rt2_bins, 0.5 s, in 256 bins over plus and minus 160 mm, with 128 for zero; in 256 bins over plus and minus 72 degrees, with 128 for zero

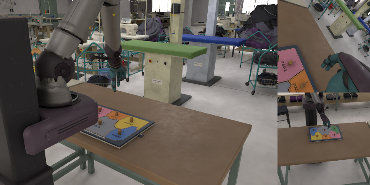R 501 145 175, 2 -2 -100, 84 54 0, 60, tips 15 9 125, 24 84 125, 6 84 125, -10 41 66, -22 39 59. Base. Camera -372 -614 554, 77 54 -33, 58 -81 1

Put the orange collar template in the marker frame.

0 129 127 130 128 128 128 95 128 128 128 128 128 128 128 128 128 128 128 128 128 128 128 128 128 128
